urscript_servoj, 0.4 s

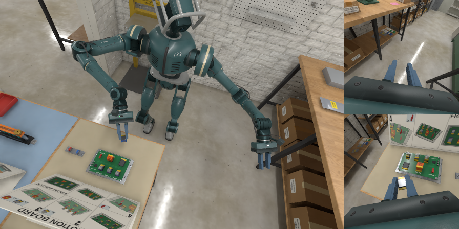R joints 101 35 -104 101 -122 46 55, 598 -61 113, 67 34 -66, 47 -89 2, 21. L joints 13 60 17 88 -135 60 13, 526 642 121, 77 33 -55, 40 -91 1, 27. Torso joints 357. Base. Camera 910 168 888, -56 -4 -83, -27 95 13
servoj([1.7601, 0.6054, -1.8209, 1.7549, -2.1283, 0.7998, 0.9619]) # right
rq_move(207) # right
servoj([0.2233, 1.0547, 0.2976, 1.5320, -2.3626, 1.0542, 0.2266]) # left
rq_move(193) # left
set_torso([0.357])
set_base([0.000, 0.000, 0.0000])

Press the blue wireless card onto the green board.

servoj([1.7272, 0.3724, -1.8124, 1.4760, -2.2120, 0.9711, 1.2088]) # right
rq_move(255) # right
servoj([0.2220, 1.0540, 0.2986, 1.5316, -2.3621, 1.0527, 0.2255]) # left
set_base([0.000, 0.000, 0.0001])
